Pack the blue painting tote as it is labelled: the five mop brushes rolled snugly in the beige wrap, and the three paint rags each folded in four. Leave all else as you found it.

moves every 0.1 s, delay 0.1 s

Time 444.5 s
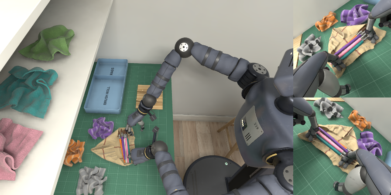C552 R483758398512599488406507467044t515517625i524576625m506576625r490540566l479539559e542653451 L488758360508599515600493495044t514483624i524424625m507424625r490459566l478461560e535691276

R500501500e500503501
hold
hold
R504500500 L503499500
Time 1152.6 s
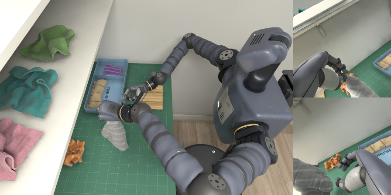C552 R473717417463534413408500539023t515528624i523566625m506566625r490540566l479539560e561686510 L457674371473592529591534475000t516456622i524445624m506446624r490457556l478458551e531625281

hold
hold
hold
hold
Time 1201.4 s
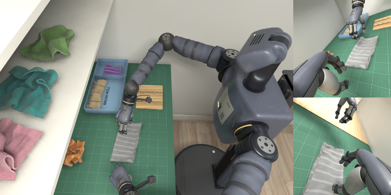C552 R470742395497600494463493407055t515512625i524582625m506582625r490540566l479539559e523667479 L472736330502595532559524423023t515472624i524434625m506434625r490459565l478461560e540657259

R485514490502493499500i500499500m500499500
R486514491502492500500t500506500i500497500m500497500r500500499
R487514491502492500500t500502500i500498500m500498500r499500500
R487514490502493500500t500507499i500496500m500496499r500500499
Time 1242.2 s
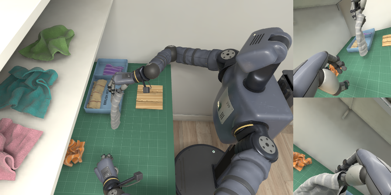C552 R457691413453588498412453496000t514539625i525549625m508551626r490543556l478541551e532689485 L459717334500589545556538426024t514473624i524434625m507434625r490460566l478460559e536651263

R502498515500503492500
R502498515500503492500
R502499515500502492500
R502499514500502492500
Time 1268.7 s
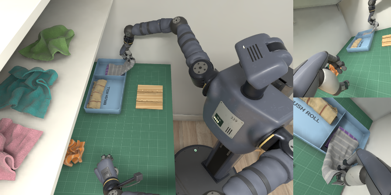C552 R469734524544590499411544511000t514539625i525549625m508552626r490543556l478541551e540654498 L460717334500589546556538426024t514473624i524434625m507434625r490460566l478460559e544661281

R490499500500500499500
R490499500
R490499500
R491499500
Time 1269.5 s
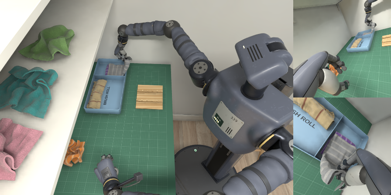C552 R460734524545589498411545511000t514539625i525549625m508552626r490543556l478541551e530658496 L460717334500589546556538426024t514473624i524434625m507434625r490460566l478460559e544661281

R490501500
R490502500
R491502500500500501500
R491502500
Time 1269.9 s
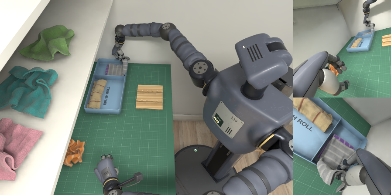C552 R456735524545589498411545511000t514539625i525549625m508552626r490543556l478541551e525660494 L460717334500589546556538426024t514473624i524434625m507434625r490460566l478460559e544661281

R491503501
R491503500
R491503500
R491503500
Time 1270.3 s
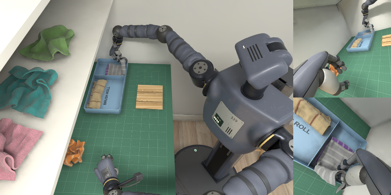C552 R452736524545589498411545511000t514539625i525549625m508552626r490543556l478541551e521663492 L460717334500589546556538426024t514473624i524434625m507434625r490460566l478460559e544661281

R490503500500500501500
R490502500
R491502500
R495502500
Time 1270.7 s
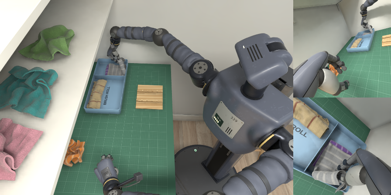C552 R448737525544590498411544511000t514539625i525549625m508552626r490543556l478541551e516665489 L460717334500589546556538426024t514473624i524434625m507434625r490460566l478460559e544661281

hold
hold
hold
hold
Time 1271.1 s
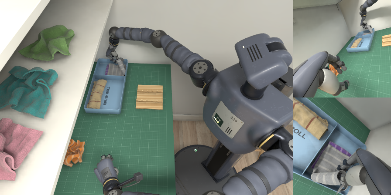C552 R446738525544590498411544511000t514539625i525549625m508552626r490543556l478541551e514667487 L460717334500589546556538426024t514473624i524434625m507434625r490460566l478460559e544661281

hold
hold
hold
R497501500501500501500
R494503500501500502500
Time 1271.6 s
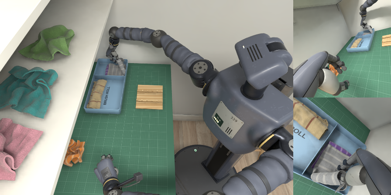C552 R446738525544590498411544511000t514539625i525549625m508552626r490543556l478541551e514666488 L460717334500589546556538426024t514473624i524434625m507434625r490460566l478460559e544661281

R493505500
R493505501501499502500
R493505500501499502500
R494504500501500502500
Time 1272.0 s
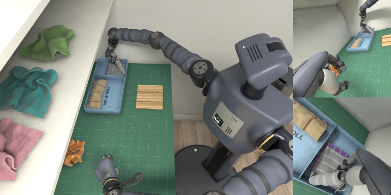C552 R443740525542591499410541511000t514539625i525549625m508552626r490543556l478541551e511668486 L459717334500589546556537426024t514473624i524434625m507434625r490460566l478460559e544661281

R493504500501500502500
R493505500501500502500
R493506500500500502500
R494505501500500503500
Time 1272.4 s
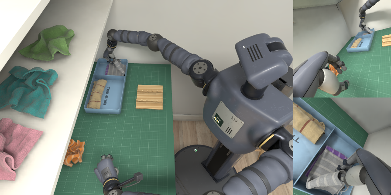C552 R440742525539592501408539511000t514539625i525549625m508552626r490543556l478541551e509670484 L460717334500589546556538426024t514473624i524434625m507434625r490460566l478460559e544661281

R495505500501499503500
R495504500501500503500
R495504500501500503500
R495505500501500503500
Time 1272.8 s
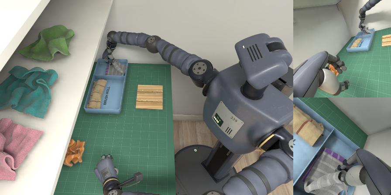C552 R437744525535594501407535511000t514539625i525549625m508552626r490543556l478541551e507672482 L460717334500589546556538426024t514473624i524434625m507434625r490460566l478460559e544661281

R495506500501500503500
R495506500501500504500
R496505500501499504500
R496504500501500503500
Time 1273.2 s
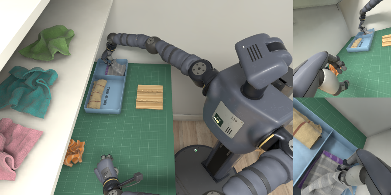C552 R435747525531595503405530511000t514539625i525549625m508552626r490543556l478541551e507673482 L459717334500589546556537426024t514473624i524434625m507434625r490460566l478460559e544661281

hold
hold
R500500500
hold
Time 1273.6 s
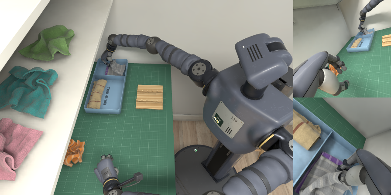C552 R434748525528596504405528512000t514539625i525549625m508551626r490543556l478541551e507673482 L459717334500589546556537426024t514473624i524434625m507434625r490460566l478460559e544661281

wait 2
R499501499500499501500
R498502499500499503500
R498502500500500503500
R499502500500501503500
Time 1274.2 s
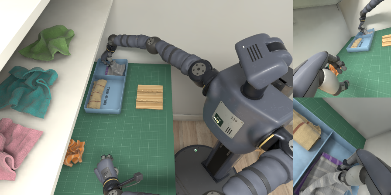C552 R433749525526596504404526511000t514539625i525549625m508551626r490543556l478541551e508673483 L459717334500589546556538426024t514473624i524434625m507434625r490460566l478460559e544661281

R498503499500500503500
R498503500501500503500
hold
R500500500500500501500
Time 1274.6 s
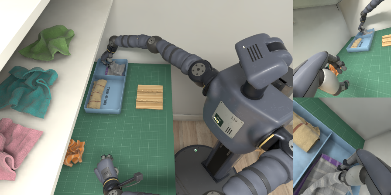C552 R432750525522597504403521511000t514539625i525549625m508551626r490543556l478541551e509673484 L460717334500589546556538426024t514473624i524434625m507434625r490460566l478460559e544661281

hold
hold
hold
hold
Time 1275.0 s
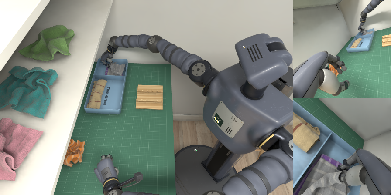C552 R432750525521598504403521511000t514539625i525549625m508551626r490543556l478541551e509672484 L460717334500589546556538426024t514473624i524434625m507434625r490460566l478460559e544661281

R500500500500500501500t502517494i497492497
R499499500501500503500t502513496i498495498m498494497r500499502l500500501
R498499500501500503500t501503498i499504500m499502498r500499503l501498505
R498500500500500503500t501502499i499504500m499502499r500498508
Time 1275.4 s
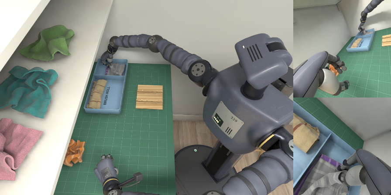C552 R432750525519598505402519511000t514539625i525549625m507552626r490543556l478541551e510672485 L459717334500589546556537426024t514473624i524434625m507434625r490460566l478460559e544661281

R498500500500500503500t501494499i499509499m500510499r500499505l501498507
R498499501500500503500t502499499i500509500m500504500
R498499500500500503500t502491499i500517499m500509500r500500502
R498500500501500503500t501497500i500507500m500502500
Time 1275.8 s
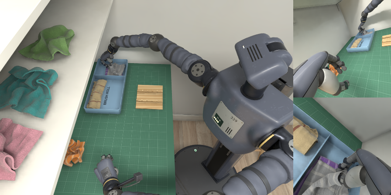C552 R430750525515599505402514512005t515536624i523554625m506559625r490541563l479539558e511671485 L459717334500589546556537426024t514473624i524434625m507434625r490460566l478460559e544661281

R499500500501500503500t500493500i500507500m500506500r500500502
R499500500500500503500m500504500r500500502
R498500500500500503500t500494500i500504500m500506500
R498499501500500503500t500496500
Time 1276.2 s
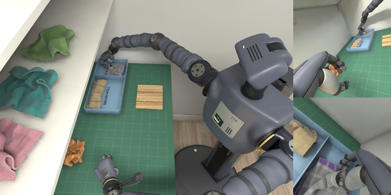C552 R430750525511599506401510512019t515530624i523565625m506564625r490541565l479539560e513670486 L460717334500589546556538426024t514473624i524434625m507434625r490460566l478460559e544661281

R499499500500500502500
hold
hold
hold
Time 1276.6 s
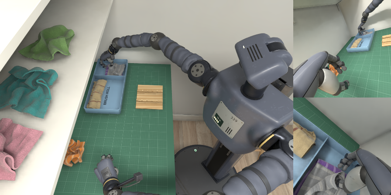C552 R429750525508600506401507512026t515526624i523567625m506568625r490541566l479539560e513670487 L460717334500589546556538426024t514473624i524434625m507434625r490460566l478460559e544661281

hold
hold
hold
R500500498501500502500
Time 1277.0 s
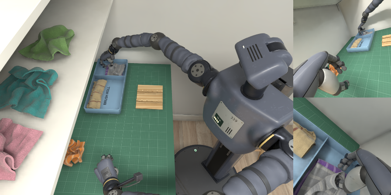C552 R429750525508600506401507512026t515526624i523567625m506568625r490541566l479539560e513670487 L460717334500589546556538426024t514473624i524434625m507434625r490460566l478460559e544661281

R499500496501500503500t500501500
R499499495500500504500t500505499i500498499m500498499l500500499
R499499495500500504500t500500501i500501500m500501500l500501500
R499500495500500504500t500504500i500499500m500498500
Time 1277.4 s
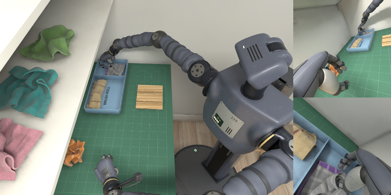C552 R428750524503600507401502512023t515529624i523566625m506567625r490541566l479539559e515668488 L460717334500589546556538426024t514473624i524434625m507434625r490460566l478460559e544661281

R499500495500500504500t500498501i500500501m500500501l500500501
R499500496501500504500t500499500
R499500495501500503500
R498500494500500503500
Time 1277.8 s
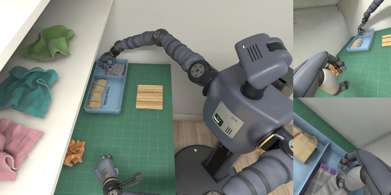C552 R427750522497600508401497512024t515528625i523566626m506567625r490541566l479539560e517666489 L460717334500589546556538426024t514473624i524434625m507434625r490460566l478460559e544661281

R498500495500500503500m500499500
R498500496500500503500
R498500495500500503500
R498499495501500503500
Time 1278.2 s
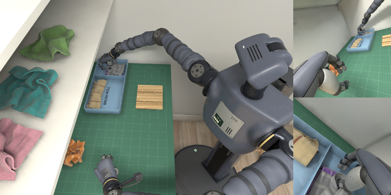C552 R426751520493599508401492512024t515527624i523566626m506566625r490541566l479539560e517665490 L460717334500589546556538426024t514473624i524434625m507434625r490460566l478460559e544661281

R499500495501500503500t500501500
R498500495500500503500
R498500495500500503500
R498500495500500503500
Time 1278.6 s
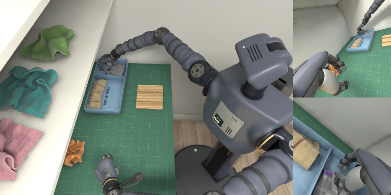C552 R425751518489599508401488512023t515528624i523566626m506566625r490541566l479539560e518664490 L460717334500589546556538426024t514473624i524434625m507434625r490460566l478460559e544661281

R499501495500500503500i500499500
R498500495500500503500
R498500496501500503500
R499500497
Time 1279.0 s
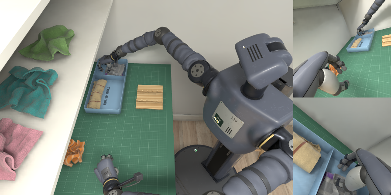C552 R424751516484598509402483512022t515528624i523565626m506566625r490541566l479539560e519664490 L460717334500589546556538426024t514473624i524434625m507434625r490460566l478460559e544661281

hold
hold
R500500499499500501500
R499501498
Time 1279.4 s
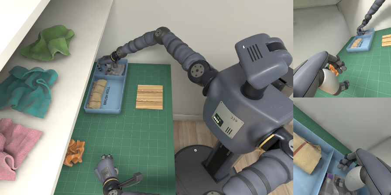C552 R424751515483598509402482511022t515528624i523565626m506566625r490541566l479539560e519664491 L460717334500589546556538426024t514473624i524434625m507434625r490460566l478460559e544661281

R499502497498500502500
R500503497498500502500
R499502496498499502500
R499501496498499502500
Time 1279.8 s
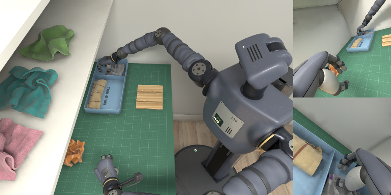C552 R423752514480598507403480512022t515528624i523565626m506566625r490541566l479539560e519665491 L460717334500589546556538426024t514473624i524434625m507434625r490460566l478460559e544661281

R499500496498499503500
R500501497
R499501496499500502500
R499500497499500502500
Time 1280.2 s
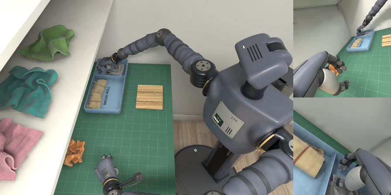C552 R423752512477597504403477511022t515528624i523565626m506566625r490541566l479539560e521667492 L460717334500589546556538426024t514473624i524434625m507434625r490460566l478460559e544661281

R500497498
R500493499500500499500
R500492500500500498500
R500492500500500498500
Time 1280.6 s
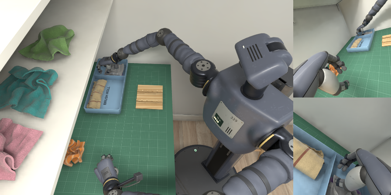C552 R423751512477597504403477512022t515528624i523565626m506566625r490541566l479539560e522667492 L460717334500589546556538426024t514473624i524434625m507434625r490460566l478460559e544661281

R500491501500500498500
R501491502501500497500
R501489506501500496500
R503488509500500494500
